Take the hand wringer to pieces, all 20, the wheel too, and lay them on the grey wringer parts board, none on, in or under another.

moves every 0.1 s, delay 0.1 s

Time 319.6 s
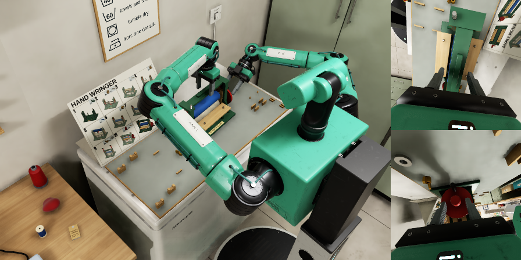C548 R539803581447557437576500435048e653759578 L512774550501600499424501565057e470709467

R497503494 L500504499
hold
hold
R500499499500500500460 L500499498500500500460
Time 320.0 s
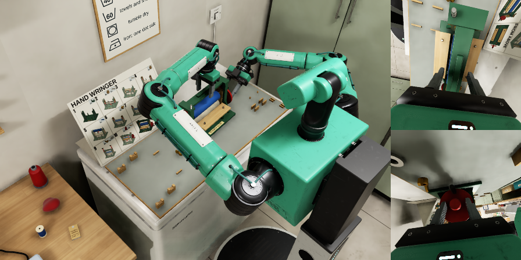C548 R538804579447557437576500435048e653758579 L512776550500600500424500565057e470710467

R500499499500500500460 L500499498500500500460
R500498499500500500460 L500499498500500500460
R500498499500500500474 L500499498500500500490
R501498499 L500499498500500500490
R503498502 L500497498500500500490
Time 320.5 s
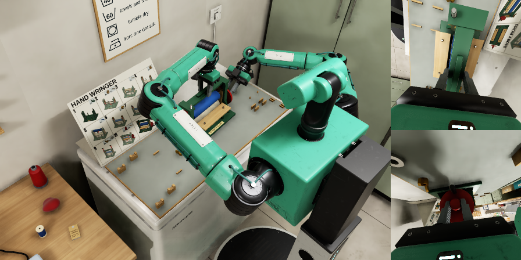C548 R538804580447557437576499435025e653759579 L512776550500600500424500565035e470710467

R506498505 L500493498
R508498508 L500487499
R510498509 L501482499
R509499509 L501481498
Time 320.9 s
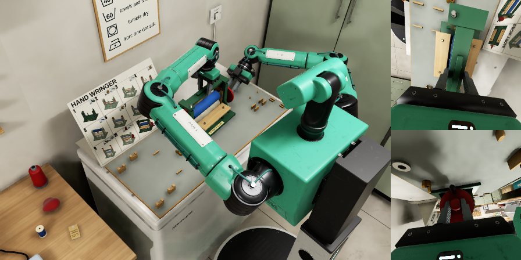C548 R541804583447557437576500435025e654758578 L512772550500600499424500565035e470708466

R508499509 L500481498
R508499508 L499485498
R507498507 L500490499
R505498504 L500494498
